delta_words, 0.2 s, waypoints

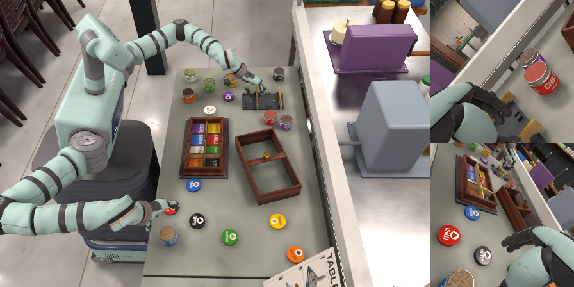R -207 920 487, 0 100 0, 73 0 68, 81, tips 13 -10 103, 20 89 104, 6 90 105. L 116 995 1094, 11 99 -2, -99 11 13, 26, tips 13 -20 104, 20 -59 106, 5 -59 105. Base. Camera 1873, -4 77 64, 100 5 0

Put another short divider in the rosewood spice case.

R right 0t500500500i500500500m500500500 L right 12 down 20 away 14 tipaway 1 ccw 4t500500500i500500500m500500500 B500500500
